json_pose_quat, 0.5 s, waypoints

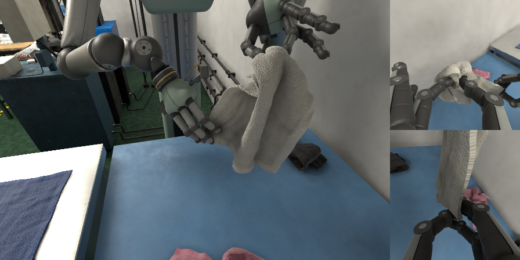R 558 -4 1080, 55 51 -66, 82 -44 35, 0, tips 0 -4 144, 23 -7 142, 0 13 149, -23 -9 141. L 572 104 1257, 84 -28 -46, -47 -80 -38, 2, tips 0 15 144, 23 -89 140, 0 -5 146, -23 -77 145. Base. Camera 904 -99 1378, -77 14 -62, 19 98 -2
{"right": {"position": [0.558, -0.004, 1.080], "rotation": [0.051, -0.744, -0.526, -0.409], "gripper": 0.000, "thumb": [0.000, -0.004, 0.144], "index": [0.023, -0.007, 0.142], "middle": [0.000, 0.013, 0.149], "ring": [-0.023, -0.009, 0.141]}, "left": {"position": [0.572, 0.104, 1.257], "rotation": [0.033, -0.794, 0.316, -0.519], "gripper": 0.002, "thumb": [0.000, 0.015, 0.144], "index": [0.023, -0.089, 0.140], "middle": [0.000, -0.005, 0.146], "ring": [-0.023, -0.077, 0.145]}, "base": [0.000, 0.000, 0.000]}

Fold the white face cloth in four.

{"right": {"position": [0.557, -0.038, 1.101], "rotation": [-0.015, -0.719, -0.571, -0.396], "thumb": [0.000, 0.016, 0.131], "index": [0.023, -0.009, 0.141], "middle": [0.000, -0.008, 0.140], "ring": [-0.023, -0.011, 0.140]}, "left": {"position": [0.569, 0.111, 1.244], "rotation": [0.080, -0.768, 0.411, -0.485], "gripper": 0.000, "thumb": [0.000, -0.009, 0.132], "index": [0.023, -0.088, 0.140], "middle": [0.000, 0.029, 0.122], "ring": [-0.023, -0.078, 0.145]}}
